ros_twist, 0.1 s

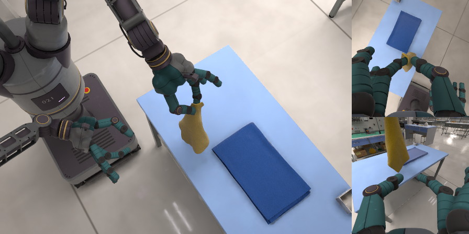R 562 187 1005, 61 73 -30, 77 -64 0, 45, tips 0 -38 232, 37 164 206, 0 36 235, -37 164 207. L 671 461 1244, 49 19 -85, 42 -91 4, 0, tips 0 15 232, 37 -125 232, 0 -13 236, -37 -124 232. Camera 1093 176 2396, -34 17 -93, 54 84 -5

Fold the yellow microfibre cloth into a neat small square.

right_twist: {linear: {x: 0.000, y: 0.000, z: 0.000}, angular: {x: 0.00, y: 0.00, z: 0.00}}
right_gripper: {position: 0.045}
right_thumb: {thumb_x: 0.000, thumb_y: 0.000, thumb_z: 0.000}
right_index: {index_x: 0.000, index_y: 0.000, index_z: 0.000}
right_middle: {middle_x: 0.000, middle_y: 0.000, middle_z: 0.000}
right_ring: {ring_x: 0.000, ring_y: 0.000, ring_z: 0.000}
left_twist: {linear: {x: -0.008, y: 0.008, z: -0.007}, angular: {x: -0.12, y: 0.09, z: 0.46}}
left_gripper: {position: 0.000}
left_thumb: {thumb_x: 0.000, thumb_y: 0.000, thumb_z: 0.000}
left_index: {index_x: 0.000, index_y: 0.000, index_z: 0.000}
left_middle: {middle_x: 0.000, middle_y: 0.000, middle_z: 0.000}
left_ring: {ring_x: 0.000, ring_y: 0.000, ring_z: 0.000}
